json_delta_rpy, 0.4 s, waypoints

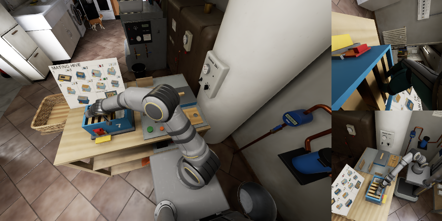R 465 444 137, 57 2 -82, 1 100 3, 6, tips 14 26 104, 14 52 105, 6 38 52. Base. Camera 10 142 694, 56 -14 -82, -24 -97 0

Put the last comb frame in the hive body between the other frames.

{"arm": {"position": {"x": 0.1, "y": 0.0, "z": 0.7}, "grip": 0.10, "thumb": {"thumb_x": 0.0, "thumb_y": -1.1, "thumb_z": 0.0}, "index": {"index_x": -0.1, "index_y": 2.1, "index_z": -0.2}, "middle": {"middle_x": 0.0, "middle_y": -0.5, "middle_z": 0.4}}}
